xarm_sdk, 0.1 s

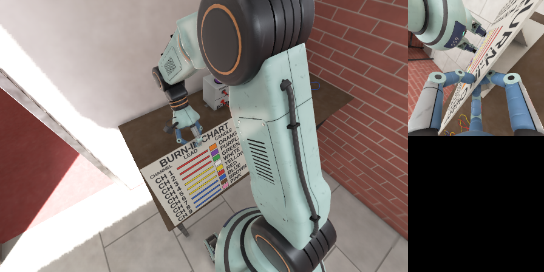R 340 46 241, -54 -7 -84, 83 11 -54, 4, tips 0 -11 133, 7 5 134, -9 6 133. Base. Head -28 54. Camera 35 176 749, 52 -28 -81, -47 -88 0
arm.set_servo_cartesian([340.5, 46.4, 240.6, -147.3, 0.0, 97.7])
arm.set_gripper_position(25)
arm.move_thumb(0.0, -11.3, 133.1)
arm.move_index(6.8, 5.3, 133.7)
arm.move_middle(-8.7, 5.6, 132.7)
base.move(0.0, 0.0, 0.0)
head.move(-27.9, 53.8)

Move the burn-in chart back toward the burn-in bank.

arm.set_servo_cartesian([340.0, 45.5, 250.3, -147.3, 0.0, 97.7])
arm.set_gripper_position(0)
arm.move_thumb(0.0, -1.8, 126.5)
arm.move_index(-3.3, -2.2, 123.5)
arm.move_middle(2.4, -1.5, 123.6)
